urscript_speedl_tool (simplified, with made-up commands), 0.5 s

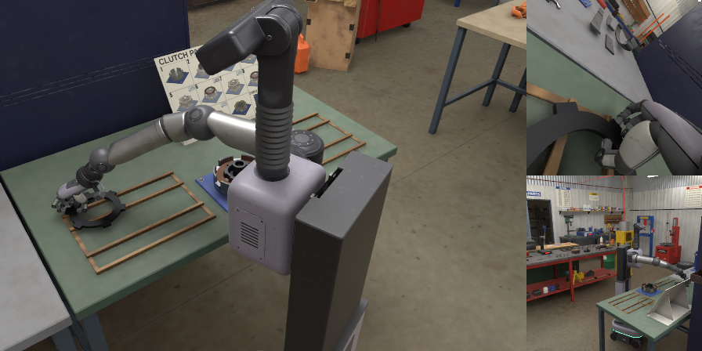R -517 921 974, -9 100 -1, -99 -9 -13, 12, tips 16 23 90, 15 58 91, 5 37 57, -8 34 51. Base. Camera 928, 1 62 78, 100 -2 0

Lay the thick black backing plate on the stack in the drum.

speedl(in_tool([-0.002, -0.007, -0.138, 0.11, 0.00, -0.04]), a=5)
rq_move(255)
set_thumb([0.003, 0.015, -0.013])
set_index([0.002, -0.011, -0.005])
set_middle([0.000, 0.000, -0.007])
set_ring([0.000, 0.002, -0.005])
set_base([0.000, 0.000, 0.000])
